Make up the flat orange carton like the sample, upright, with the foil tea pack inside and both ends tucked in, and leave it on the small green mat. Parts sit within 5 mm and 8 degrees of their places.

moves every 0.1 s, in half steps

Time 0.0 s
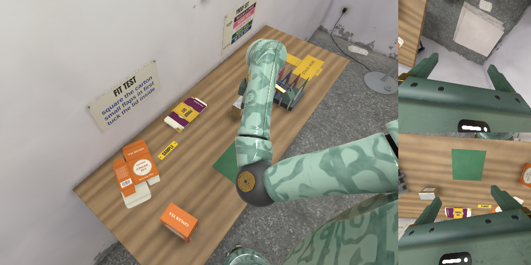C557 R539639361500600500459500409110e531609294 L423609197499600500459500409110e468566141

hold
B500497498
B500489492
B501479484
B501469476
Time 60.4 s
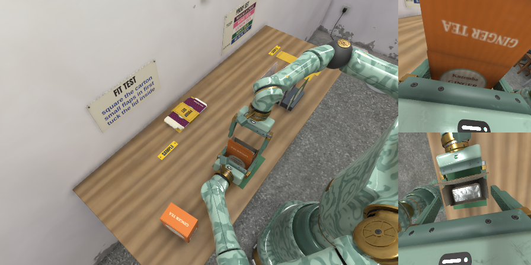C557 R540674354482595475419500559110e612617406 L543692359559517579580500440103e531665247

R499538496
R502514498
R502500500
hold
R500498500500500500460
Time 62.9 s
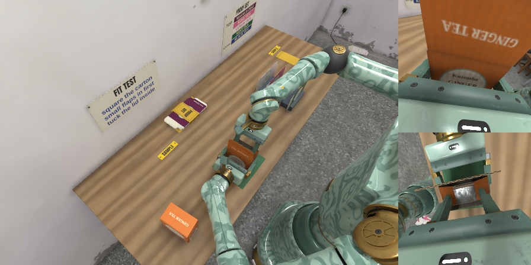C557 R541682354485597480419500559060e610620404 L544692359559518579580500440103e531665247

R500500500
R497500503
hold
hold
hold
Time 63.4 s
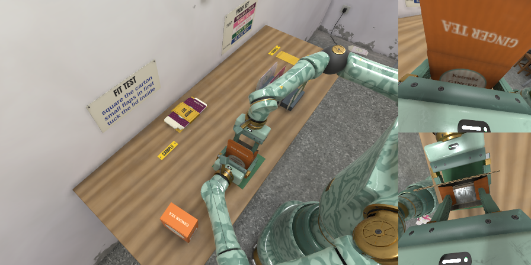C557 R541682354486597480419500559060e610620404 L543692359559518579580500440103e531665247

hold
hold
hold
hold
R500500502502500500460
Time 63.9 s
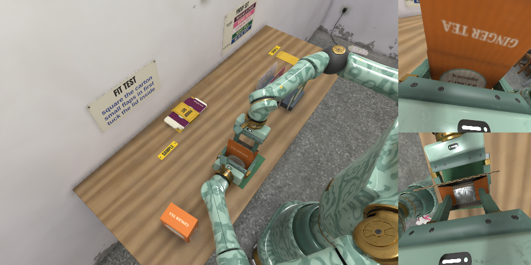C557 R541682354486597480419500559060e610620404 L543692359559518579580500440103e531665247

R500500502502500500460
R500500500500500502460
R502500498500500502476
hold
hold
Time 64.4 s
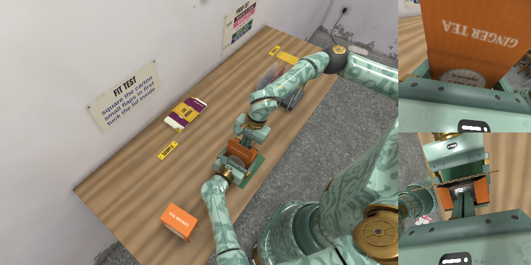C557 R541682355485597481419500559002e610620404 L544692359559517579580500440103e531665247

hold
R505508505507500494500
R512516508514500489500
R510512506510500492500
hold
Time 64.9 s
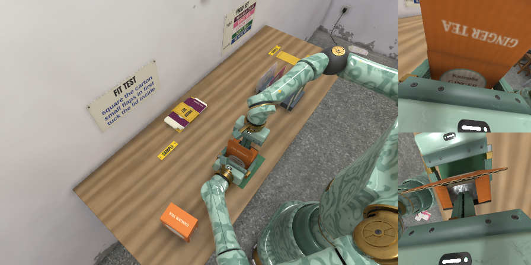C557 R542685356490599487419500559002e608619401 L543692358559517579580500440103e531665247

hold
hold
hold
R502500498
R502502500
R502504500
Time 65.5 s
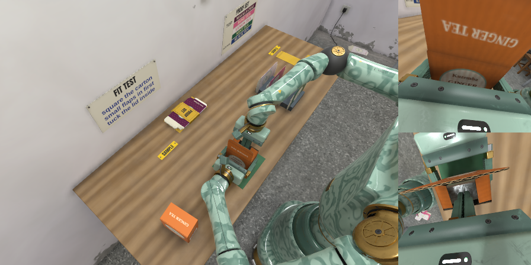C557 R542685356490599487419500559002e608619401 L544692359559517579580500440103e531665247

hold
R503502495
R504502491
R501502494
R493502497
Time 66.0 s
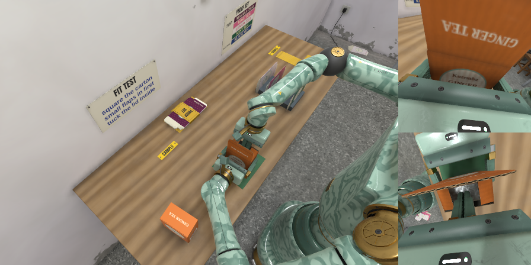C557 R542686355490599487419500559002e608620401 L543692359559518579580500440103e531665247

R490504500
R490502502
R498502498
R503502493
R504502491
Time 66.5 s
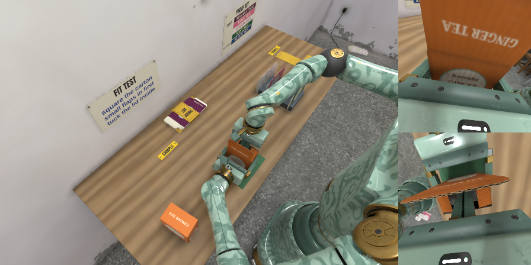C557 R541686354490599487419500559002e607620400 L544692359559518579580500440103e531665247

hold
hold
hold
R502488500
R502474500
R500452502495500503500
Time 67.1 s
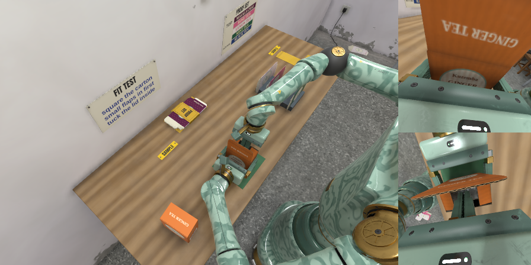C557 R541682354490599487419500559002e607618400 L543692359559517579580500440103e531665247

R501438504491500506500
R504448507493498506500
R505470505497490505500
R506474507500470508500
R506468507499450516508
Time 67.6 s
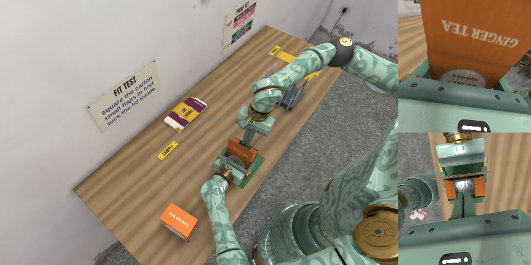C557 R542671356486597481411496546002e611613404 L543692359559517579580500440103e531665247

R505464505499436523500
R502462502500428527513
R497462495502426530500
R491464488505426532507
R488468482505426532500
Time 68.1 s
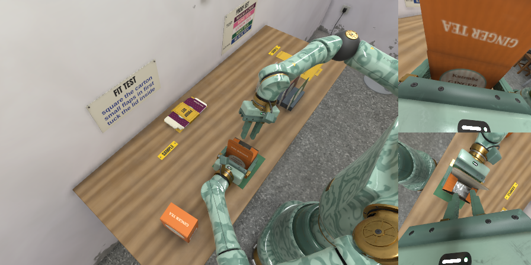C557 R541662354478593470406471482024e615611409 L544692359559517579580500440103e531665247

R485470477505428534500
R482476473506428538500
R481480471508432537500
R485486477506446529500
R490490484505462521500
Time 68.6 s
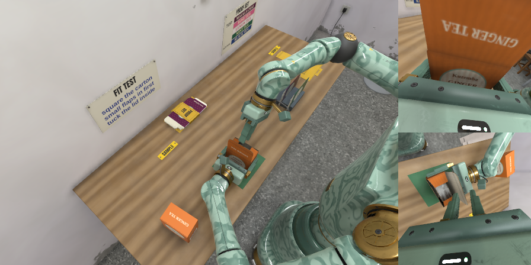C557 R536656348472587460443451434024e614612408 L544692359559517579580500440103e531665247

R494494491503482514500
hold
R502500500500500500500
hold
hold
R498522498500500498490
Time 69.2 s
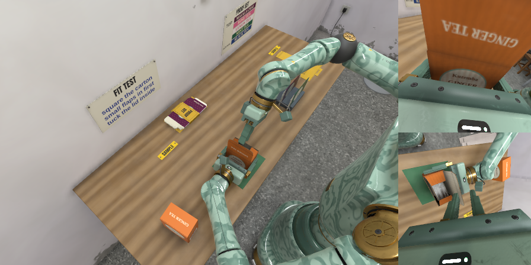C557 R536656347470586459449450430024e614613408 L543692359559517579580500440103e531665247

R495546497499500496489
R497554497498500498500
R499548494495500503500
R498532492481500514500
R496516491467500526500
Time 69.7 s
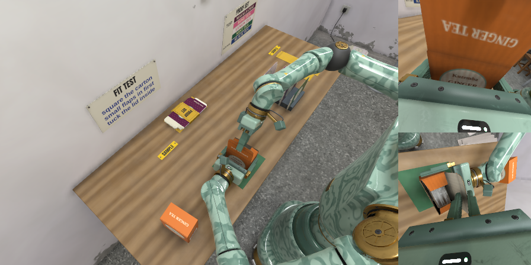C557 R535668346468582453451443434013e615623410 L543692358559517579580500440103e531666247

R494506491458502532497
R494500491454502533509
R494498491454502533500
R494500493454502533500
R497502495458502532500
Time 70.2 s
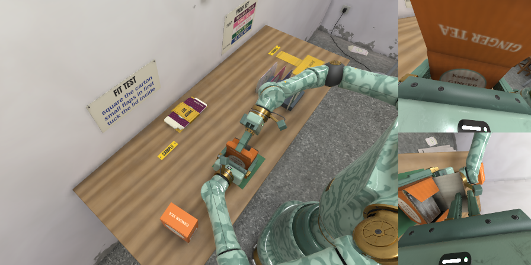C557 R533668344448545427472411465013e627649415 L543692358559517579580500440103e531666247

R500502498463502528500
R500502500477502517500
R500500502491500506511
R503494503505500495500
R506486509518500488500
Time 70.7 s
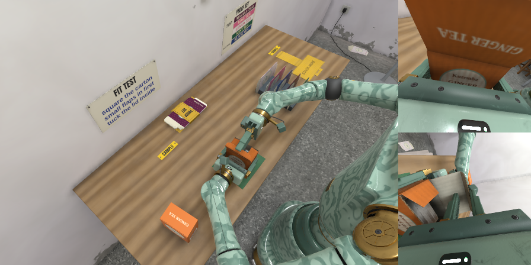C557 R533668344444527422482404479024e632660412 L543692359559517579580500440103e531666247

R517474521534498476500
R525464529549496463500
R512460516560498454500
R494462491567498451500
R481478471572498447500
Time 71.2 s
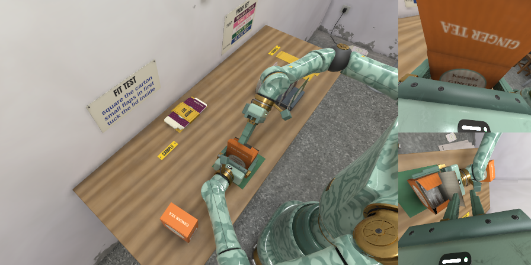C557 R536661348459569440458428445024e619624414 L544692359559517579580500440103e531665247

R479494468571498450500
R489498478546498467500
hold
hold
hold
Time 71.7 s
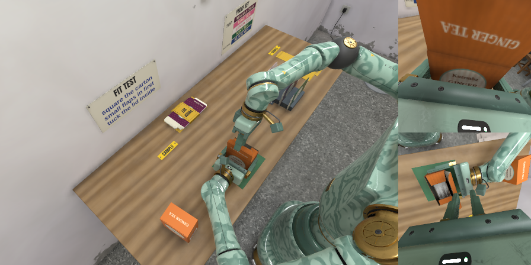C557 R533659344484595474443469424024e605606394 L544692359559518579580500440103e531665247

R502510502521500485500
R505520505541500471500
R505524503532500477500
R505524503
R508522510500500500500
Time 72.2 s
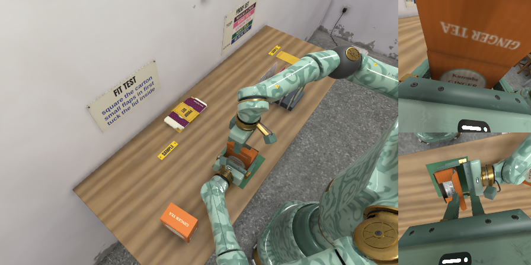C557 R534664345498600493441493420024e600604381 L543692358559517579580500440103e531665247

R511520512497500503500
R511516514497500503500
R514514517495500505491
R522514526490500508500
R528516535484500512500
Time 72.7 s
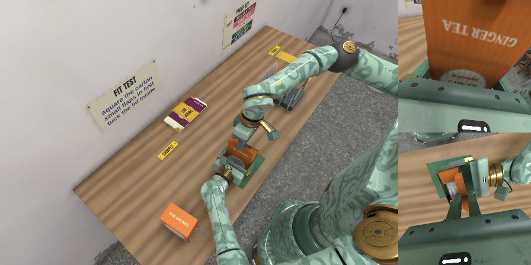C557 R537668350493599488441486420015e604606392 L543692359559517579580500440103e531666247

R526520533481500514500
R520524526481500514500
R511518514
R506510507496500501500
R500502498500500500497
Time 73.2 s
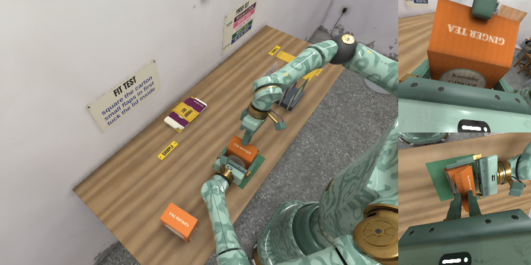C557 R542673356484596476443471423015e612612406 L544692359559517579580500440103e531666247

R500500498500500500496
R502500500500500500510
R502500500500500500503
hold
hold
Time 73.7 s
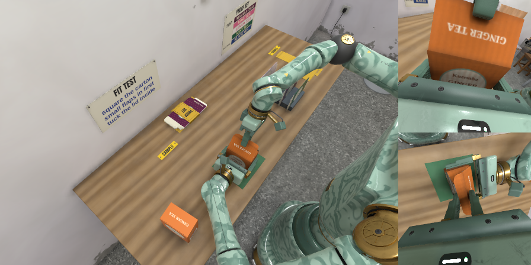C557 R541672355484596476443471423021e612612406 L544692359559518579580500440103e531665247

hold
hold
R503502503502500498492
R506512507498500500500
R513528514491502506504
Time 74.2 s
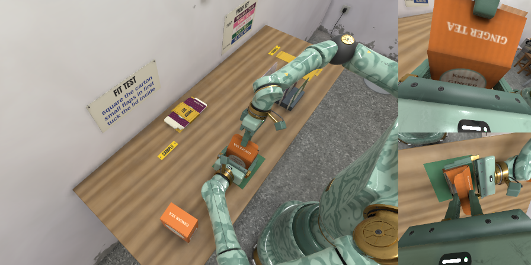C557 R541672355482595474444468424020e613613407 L544692359559518579580500440103e531665248

R516536517491502506500
R509536512496500501490
R503528503505500495490
R505522503512500489490
R502512502512500489500
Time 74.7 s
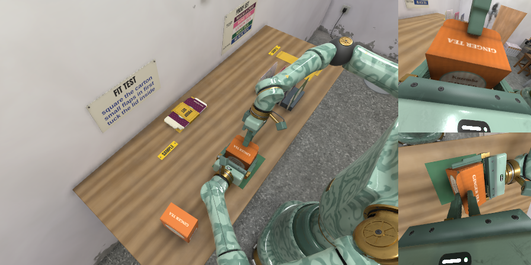C557 R544679358481594472444466424014e616617411 L543692358559517579580500440103e531666247

hold
R502500500
hold
R500500500502500500510 L500498500
R500502500507500496500
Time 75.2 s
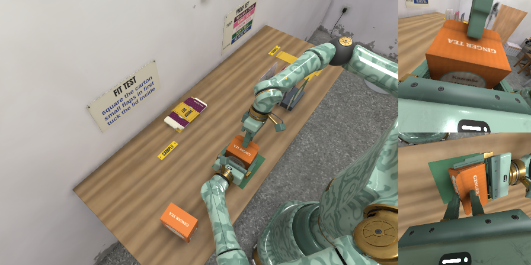C557 R544679358483595475443470423023e615616409 L543692358559518579580500440103e531665247

R500506500511500494509
R500514498509500494500
R500516498
R502510500
R502500502
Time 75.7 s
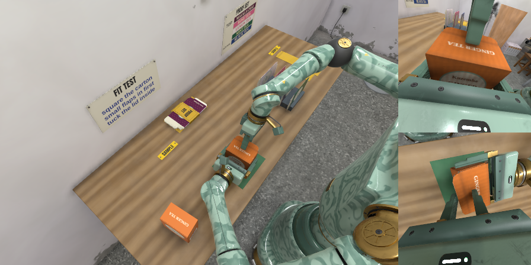C557 R544681358487597480442476422033e612615406 L543692358559518579580500440103e531665247

R503480503
R505460505
R508450510496500501500
R512450516493500504500
R512452518493500506500
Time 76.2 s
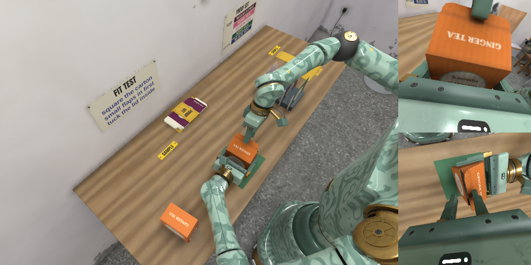C557 R545672361486596478442474423033e616611409 L543692358559517579580500440103e531665247

R511460514495500505500
R508478507
R502492502498498500500
hold
hold
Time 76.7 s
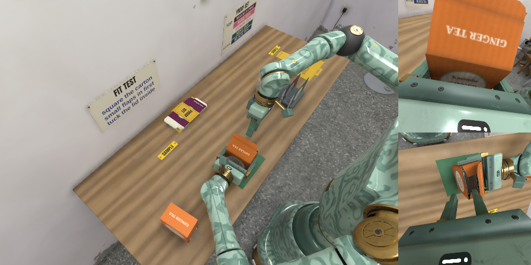C557 R546667363484595475444470423033e619609412 L543692358559517579580500440103e531665247

L502500500498500502500
L502502502497500503500
L503504503495500505500
L505506503493500506500
L505506503493500504500
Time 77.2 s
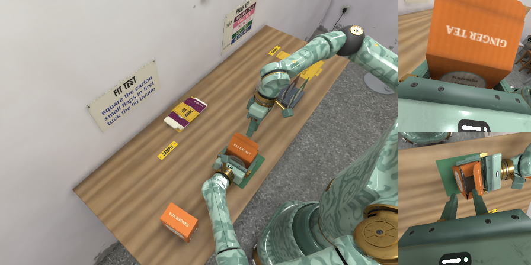C557 R547667363484595475444470423033e619609412 L544693359558523578580501440103e530664248

hold
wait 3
L502504498
hold
hold
R491494486479500517491
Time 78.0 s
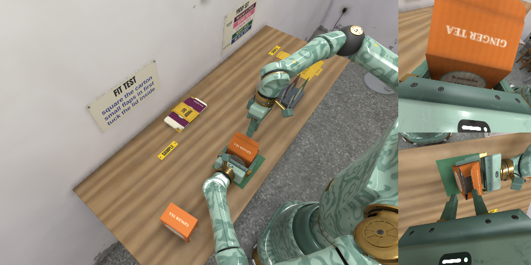C557 R546666362482595473444468423032e619609412 L544693359558524578580501440103e529663248

R480492474458500532482
R483504477452502535500 L502504500
R486518481458502532500
R483526477470500523500
R480524474482500512500
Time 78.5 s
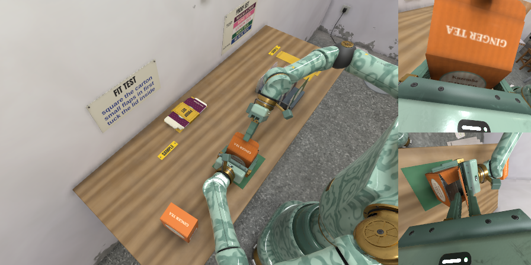C557 R541670356460573444457431441015e628629421 L544693359558524578580501440103e529663248

R481508471
R482492473500500500497
R482488475507500496500
R482492473511500494500
R482496473
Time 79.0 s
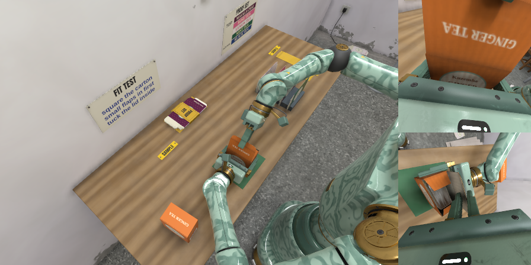C557 R536669348462575446456434439012e621628415 L544693359558524578580501440103e529663248

R485500477498500500500
R488500482480500512500
R491498488465500526500
R494498493456502532500
R497500495454502533500
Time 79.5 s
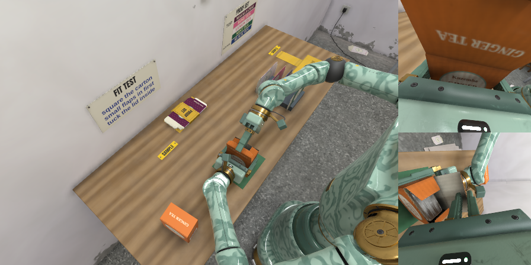C557 R534668345451551430469414459012e625641416 L544693359558524578580501440103e529663248

R497502497458502532500
R500504500463502528500
R500504502477500517500
R500502502491500506512
R503496503505500495500
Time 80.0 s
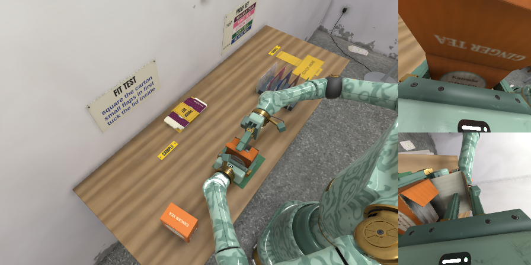C557 R533669344444526421484403479024e632660412 L544693359558524578580501440103e529663248

R506488511518500488500
R517474523534498476500
R525464529550498465500
R517460511560500456500
R504462483567500451500
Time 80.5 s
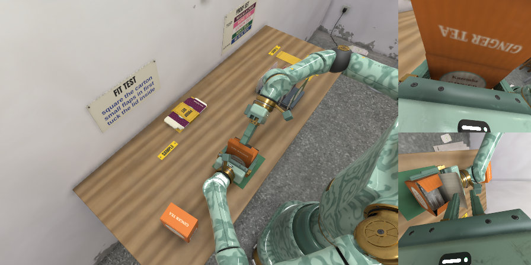C557 R537662349456564437462423449024e625632418 L544693359558525578580501440103e529663248

R494480464572498447500
R493496460571498448500
R496500474546500467500
R499498488
L502504500498500500500
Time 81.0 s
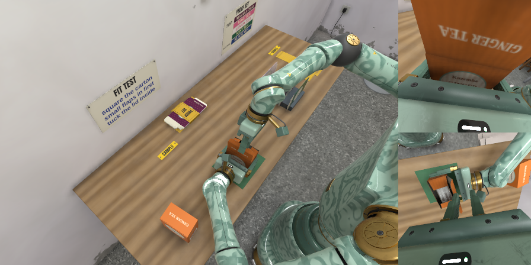C557 R536660342483596476444471423024e607605395 L544693359558525578580501440103e529663248

hold
R500500498 L502504500
hold
hold
R500500500
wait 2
R505508503523500483500
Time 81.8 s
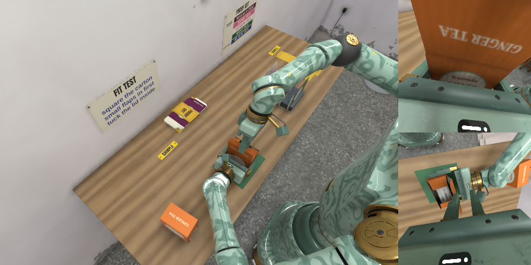C557 R536660342483595475444470423024e607605395 L544693359558525578580501440103e529663248

R510516506541500471500
R508520500530500477500
R505524503
R505524511
R505522515498500502500
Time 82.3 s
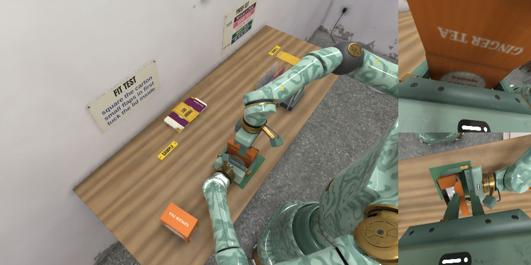C557 R538665344498600494441494420024e602602383 L544693359558525578580500440103e529663248

R502518520497500505500
R502516526495500505491
R512516534490500508500
R521516538484500512500
R522518536481500514500
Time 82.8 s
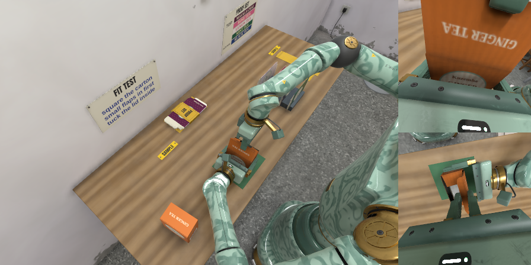C557 R540669350492599488442486420015e607606397 L544693359558525578580501440103e529663248

R518522527480500512500
R511516514487500507500
hold
R500504498500500500500
hold
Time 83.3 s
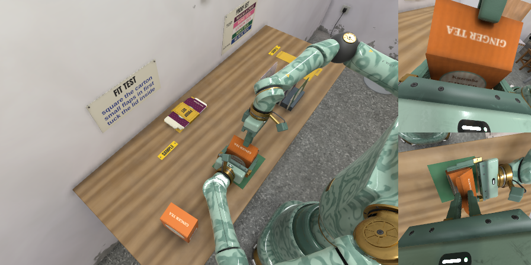C557 R543673355485596477443472422015e613611406 L544693359558524578580500440103e529663248

R500500500
hold
hold
hold
hold
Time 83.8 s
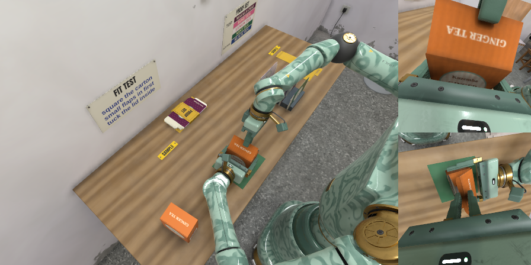C557 R543673355485596477443473422015e613610406 L544693359558524578580500440103e529663248

R503508503497500503500
R506516507493500506500
R508524508493500506500
R506526507
R503522503507498494500
